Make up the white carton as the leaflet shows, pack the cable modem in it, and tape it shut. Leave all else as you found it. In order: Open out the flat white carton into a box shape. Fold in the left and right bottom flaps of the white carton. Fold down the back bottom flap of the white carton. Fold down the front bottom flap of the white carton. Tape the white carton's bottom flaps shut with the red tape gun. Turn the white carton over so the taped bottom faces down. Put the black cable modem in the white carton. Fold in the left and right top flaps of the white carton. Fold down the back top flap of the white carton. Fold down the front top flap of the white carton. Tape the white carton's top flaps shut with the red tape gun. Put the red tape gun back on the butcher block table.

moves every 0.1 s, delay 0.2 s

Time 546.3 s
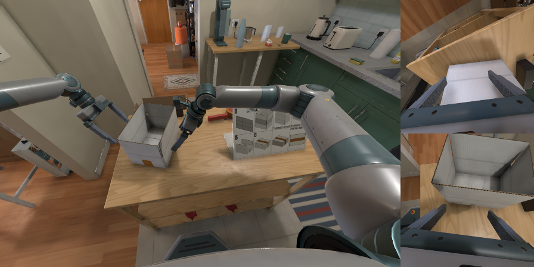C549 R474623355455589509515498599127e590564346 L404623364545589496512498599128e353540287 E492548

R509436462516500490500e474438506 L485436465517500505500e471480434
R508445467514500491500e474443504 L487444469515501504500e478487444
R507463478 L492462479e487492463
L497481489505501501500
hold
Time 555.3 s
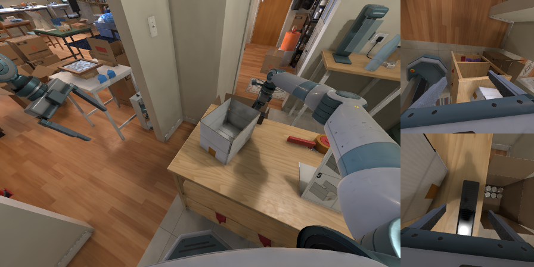C549 R583650426481598508542501591127e609569337 L398599351539590517513476596128e341532259 E492548

hold
hold
R500499498500500500460
R500499498500500500460
R500499498500500500460
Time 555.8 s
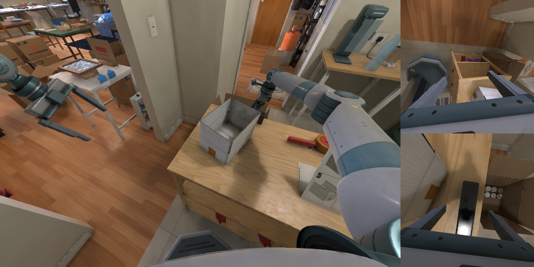C549 R583650427481598508542501591123e608569338 L398599351539590517513476596128e341532259 E492548

R500499499500500500460
R500499499500500500460
R500499499500500500460
R500499499500500500490
R500499498500500500490
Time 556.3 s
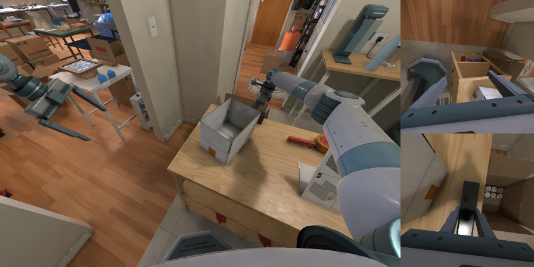C549 R583650427481598508542501591044e608569338 L398599351539590517513476596128e341532259 E492548

R500499498500500500490
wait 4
R500475499
R500451499e504475500
R500429500e506464501
R501420498e505460501
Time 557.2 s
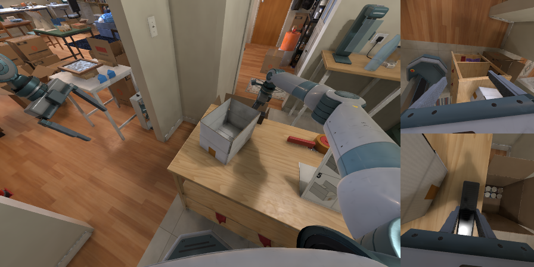C549 R583647427481598508542501591044e609567337 L398599351539590517513476596128e341532259 E492548

R501419497e502462501
R500419498500500500500e497461502
R499420498e494461503
R498422497e492462503
R493429492500498500500e494467501
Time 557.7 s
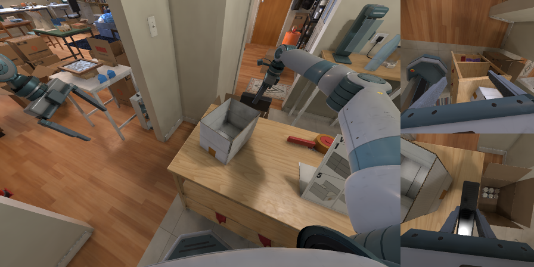C549 R583618427481598508543500590044e612551337 L398599351539590517513476596128e341532259 E492548

R486439485500494500500e498473498
R476455474500483500500e502481497
R467470464500471500500e505489496
R457484454500461500500e506497497
R451493447500456501500e508502495
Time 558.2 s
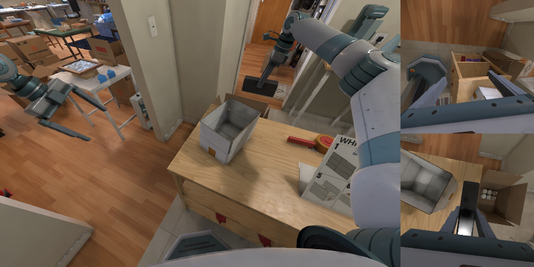C549 R578594422481598507534500594044e613541336 L398599351539590517513476596128e341532259 E492548

R447500442499454501500
R446503440499454501500
R445504440499454501500
R445504440499454501500
R445504440499454501500e486504509
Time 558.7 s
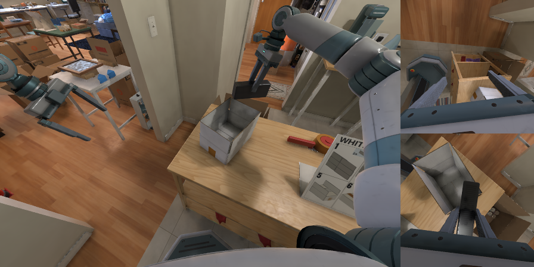C549 R559592402481598495477500597044e616542334 L398599351539590517513476596128e341532259 E492548

R449504443499456500500e483503510
R463503457499467500500e486502508
R478502474e488502507
hold
hold
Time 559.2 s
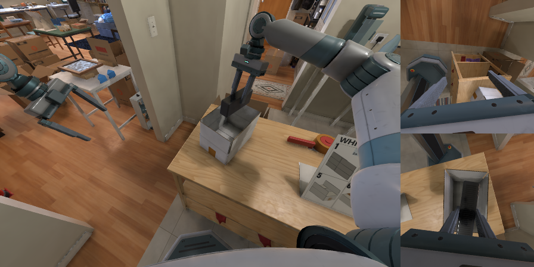C549 R540594382486598485429501570044e612543337 L398599351539590517513476596128e341532260 E492548

R500499498500499501500
hold
R501501498
R501519497500501500500
R501540495500502500500
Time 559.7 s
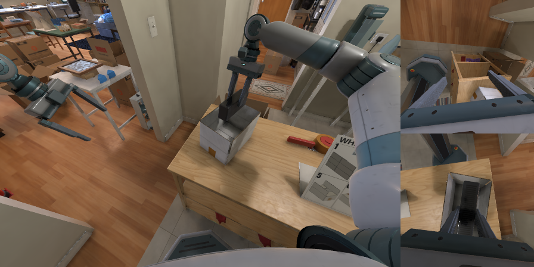C549 R538594381486598484426501567044e612544337 L398599351539590517513476596128e341532259 E492548

R501558496
R501565497e503532499
R502567498e501533499
R502567498e500531499
R501566497e498534499
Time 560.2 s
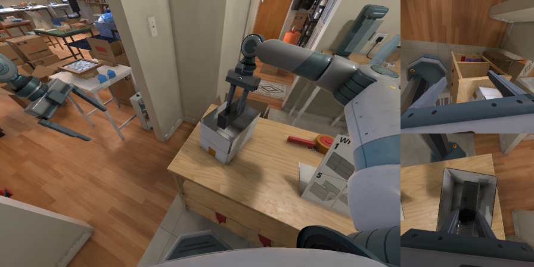C549 R538612380486598484427501568044e613554336 L398599351539590517513476596128e341532259 E492548

R501566498e498533498
R501560498e496530499
R501553498e494526500
R501541499
R501529499
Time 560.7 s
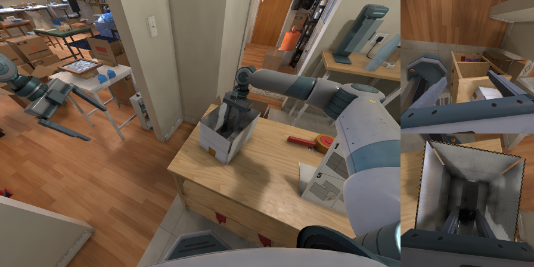C549 R538636380486598484427501568044e613564336 L398599351539590517513476596128e341532259 E492548

R501517499
hold
hold
hold
hold
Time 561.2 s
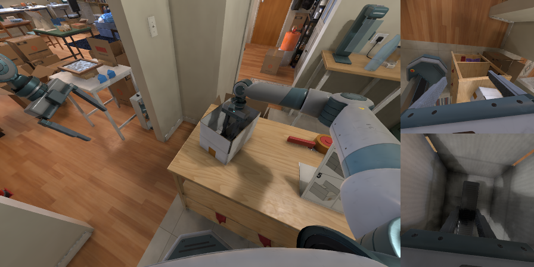C549 R539648380486598485427501569044e612570335 L398599351539590517513476596128e341532259 E492548

R500500499500500500524
hold
hold
R501500499
R501489499
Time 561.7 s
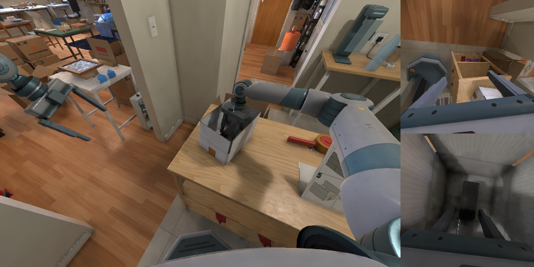C549 R538648380486598485427500569068e612570335 L398599351539590517513476596128e341532260 E492548

R501470499
R501451499
R501439499e502471503
R500435499e501469503
R500434499e500467503
R500434499
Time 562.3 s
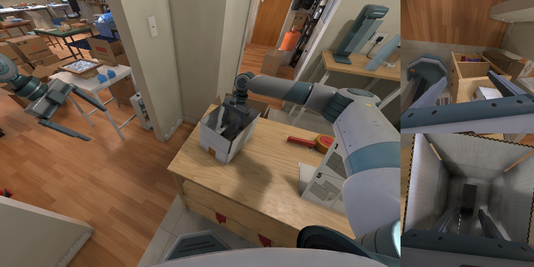C549 R539634380486598485427500569068e614562335 L398599351539590517513476596128e341532260 E492548

R501433499
R507443504501509500460
R520461514503526499460
R532480523505542499460e522488486
R540491530506552500470e528492481
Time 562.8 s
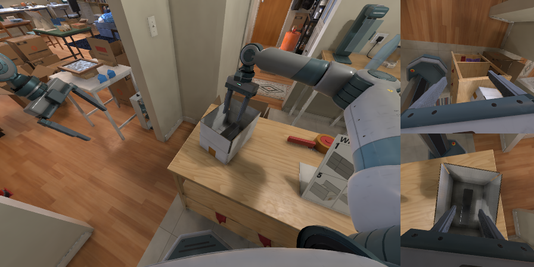C549 R539611380486598486428500570060e614552336 L398598351539590517513476596128e341532260 E492548

R543494532506556502500
R544495533506557505500
R544495533506558507500
R544495533506558509500
R544495533505557512500
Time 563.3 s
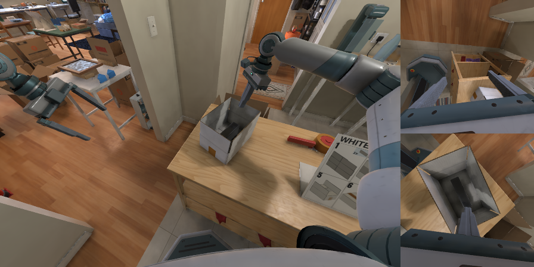C549 R552605391481598503484494599000e625548329 L398598351539590517513476596128e341532260 E492548

R544495533505556514500e525504477
R537495527504547514500
R524496517503531509500
R512498508
hold
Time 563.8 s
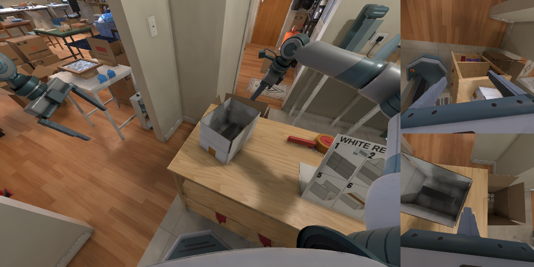C549 R569604404478594525557492582000e635551319 L398598351539590517513476596128e341532260 E492548

hold
hold
hold
hold
hold
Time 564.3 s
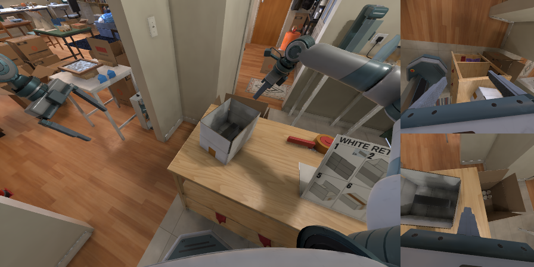C549 R572604406478593530568493573000e637551318 L398599351539590517513476596128e341532260 E492548

R501499498
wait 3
R500499499
R499499500
R497499500 B500500498
R494499501 B500500496
R492499502500499500500 B500500495
R489499503500498500500 B500500493
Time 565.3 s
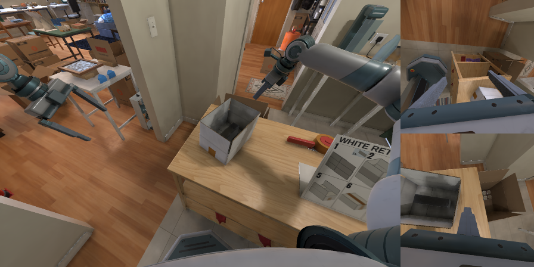C549 R571604406478593530568493573000e637551318 L398599351539590517513476596128e341532260 E492548

R486499504 B500500491
R483499504500497501500 B500500490
R480499505501497501500 B500499489
R478499506501496500500 B500499487
R476499506501496500500 B500500486
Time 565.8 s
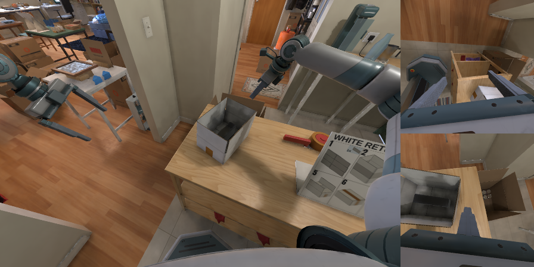C549 R567604408477593529567493574000e634551321 L398599351539590517513476596128e341532260 E492548

R473499507500496500500 B500500485
R470499507500496500500 B500500483
R467498507500495500500e475498519 B500500482
R466499508500495500500e475498519 B500500481
R464498508500495500500e472496520 B500499480
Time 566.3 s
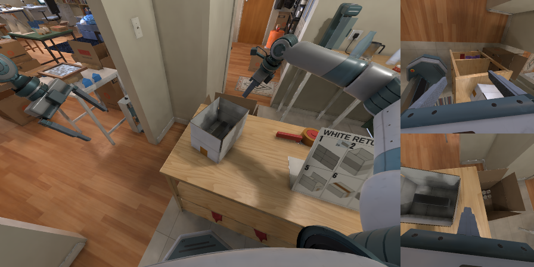C549 R556605411475593528562493578000e627552327 L398599351539590517513476596128e341532261 E492548

R462499507500495500500 B501499479
R461499507500494500500 B501499478
R459499507501494500500 B500500477
R457499506501494500500 B500500476
R455499505501494501500 B500500476
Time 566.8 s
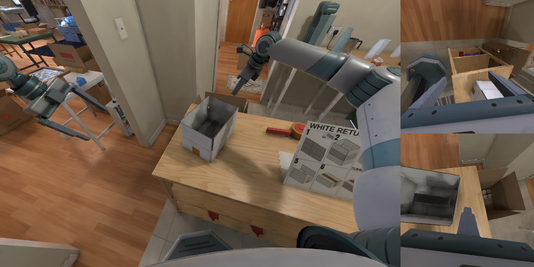C549 R542603414473593526556493582000e617549334 L398598351539590517513476596128e341532261 E492548

R454498505500493501500 B500499476
R454499505500493500500 B500499475
R454499504500493500500 B500499475
R453499503500493500500e462498515 B500500475
R452499501501493500500 B500500475
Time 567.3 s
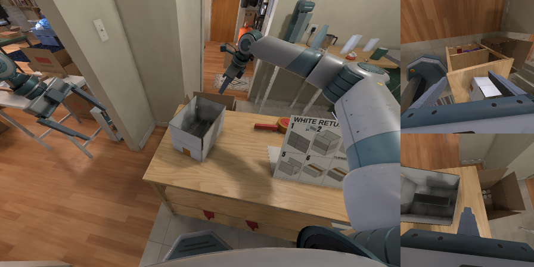C549 R524603417471593523549493587000e604550341 L398598351539590517513476596128e341532261 E492548

R452499500501494500500 B500499474
R452500499501493500500 B500499474
R454500499500493501500 B500500475
R454499499500493501500 B500500475
R453499497500494500500 B501499475
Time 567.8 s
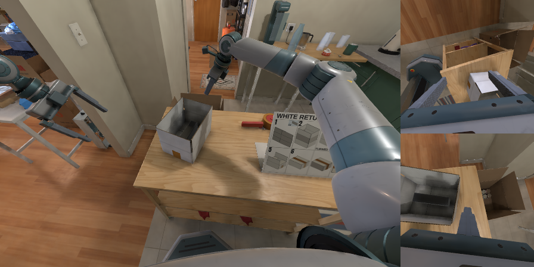C549 R505606418469593521540493591000e589552346 L398600351539590517513476596128e341533261 E492548

R454498496501494500500e458498508 Le502500503 B501499476
R456498496501494500500e458497507 B500500477
R458498495501494500500 B500500477
R459498494500494500500 B500499478
R461498494500494501500 B500499479
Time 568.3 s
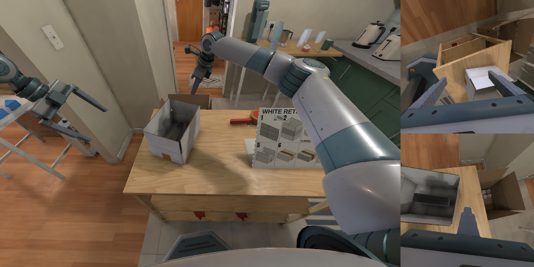C549 R487605417467593518532493594000e574550349 L398599351539590517513476596128e341532260 E492548

R463500494500494501500 B500500480
R465499493500495501500 B500500481
R466499493500495500500 B500499482
R468499493501496500500 B500499483
R472499493501496500500 B500500485
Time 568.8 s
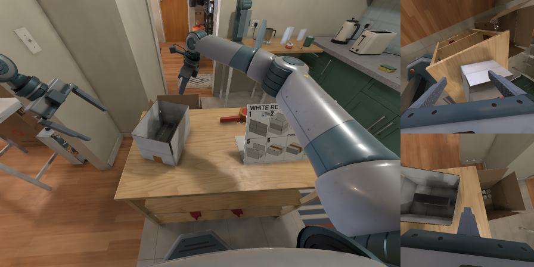C549 R472604415466593515525494597000e561550350 L398599351539590517513476596128e342531260 E492548

R474499493501496500500e471498498 Le501499503 B500500486
R475499493500496500500 Le500504503 B500500487
R478498494500497500500 B500500488
R482499495500497500500 B500500490
R485498495 B500500492
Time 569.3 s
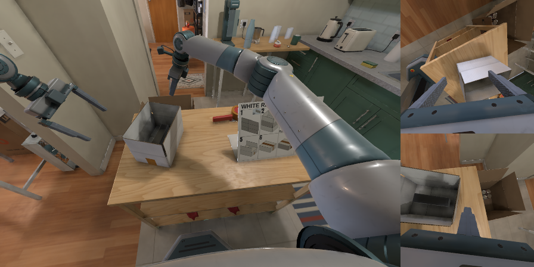C549 R462604413465593513520493598000e552550350 L398599351539590517513476596128e341531259 E492548

R488499495500498501500 B500500493
R490499495 B500500495
R493499496 B500500496
R496499497
hold
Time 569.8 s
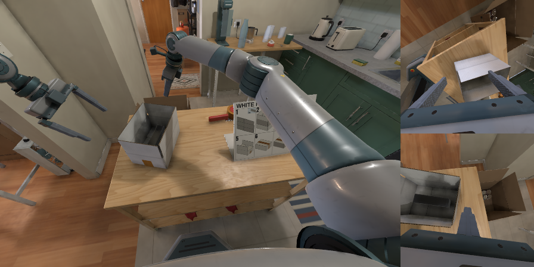C549 R455605411464593512516494598000e545550349 L398599351539590517513476596128e341533260 E492548

hold
hold
hold
R499499498500499500500 L524500498501500501500
R497498498501498500500 L547501496502499503500
R496498498 L567502495502499504500e513485527
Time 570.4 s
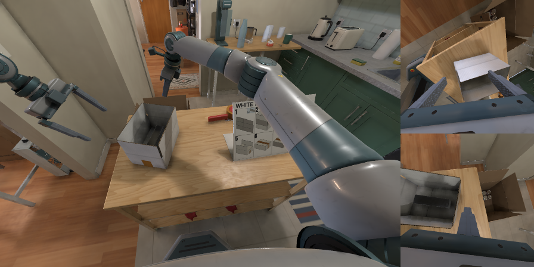C549 R454605411464593512516494598000e545550350 L398599351539590517513476596128e341533259 E492548

R498498499500498500500 L575502494503499504500e518481534
L577502494503500504500e522477538
L574503493503500503500e525479540
R501499498 L554502494
hold
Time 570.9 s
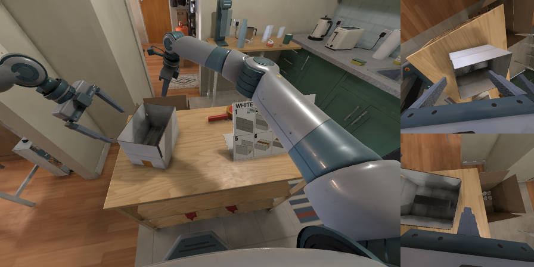C549 R452605411464593511514494599000e542550349 L423600350534592521514473595128e348525272 E492548

L513499497
hold
L502499499500500500500
hold
hold
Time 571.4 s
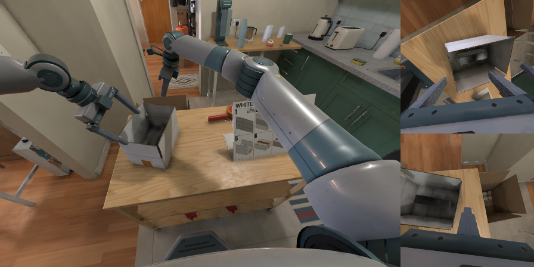C549 R452604411464593511514494599000e542550349 L433601349533592522514472595128e351523276 E492548

hold
hold
R502499498 L501499499
R503499498 L502500500
hold
hold
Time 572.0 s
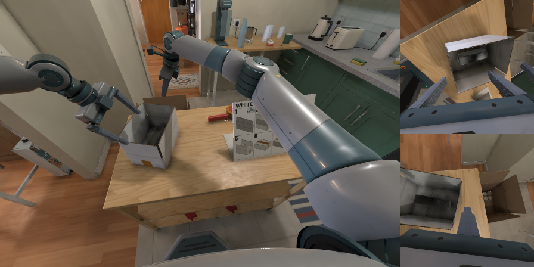C549 R453604411464593511514494599000e543550349 L433601349533592522514472595128e351523276 E492548

hold
hold
hold
R502512498501501501500 L500512499
R502526498 L500526499500501500500
R503539498 L500537499
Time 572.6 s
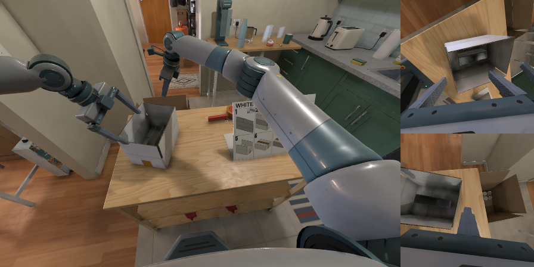C549 R453604411464593511514494599000e543550349 L434601349533592522514472595128e351523276 E492548

R501541497 L500539502e501517511
R500529490500501500500 L501528507
R499514481 L502515514
R498504471 L504505520
R497502464e514500502 L505502524
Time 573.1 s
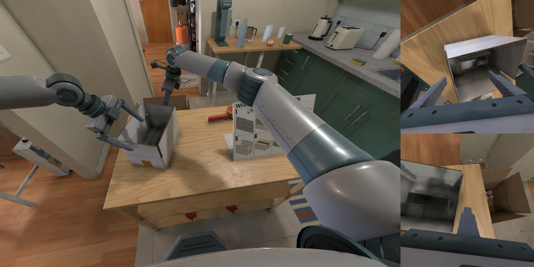C549 R453618409464592512515493599000e545558349 L433614350534592521515473595128e351528279 E492548

R496506462e514502501 L506504527
R496511462 L506509530
R496519464 L506515530500500500500
R496525467 L506521529499500500500
R497530473 L505528526496500501500e521515531
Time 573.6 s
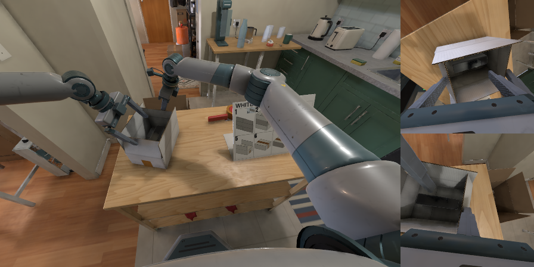C549 R451621396464592514516492598000e552559350 L435617361534592520515474595128e356530288 E492548

R498533479 L504533522492499501500e524517533
R500532486 L503537517487500502500e528520536
R501527492 L502539512484500502500e530523536
R502518496 L502535507484500502500
R503507498 L502528504486500502500
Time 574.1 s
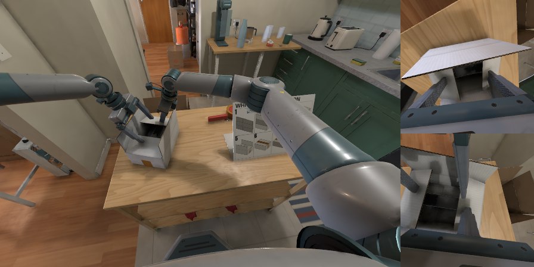C549 R449631388463592513516493599000e554565350 L436628370532594508515487598128e365536301 E492548

R507485496 L501518501491500502500
R513464493
R516446490e518469503
R519439489
R520439487
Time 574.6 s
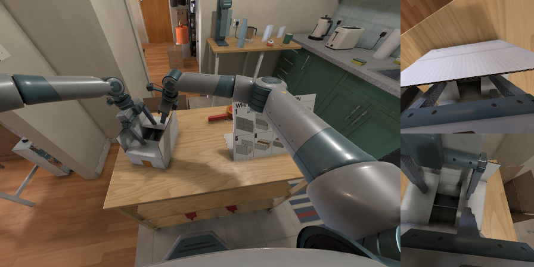C549 R452625386464592513516493599000e557562350 L436635371531595495515500599128e372541307 E492548

R523444485
R530458478
R538474471
R543490466
R543504466e545502494
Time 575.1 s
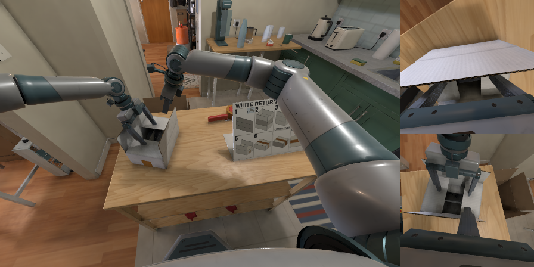C549 R461606380464592513516492598000e568551350 L436635371531595495515500599128e372541307 E492548

R531523474e533512495 Le502503502
R516537484
R496534493
R480520500 L501502499
R472511502
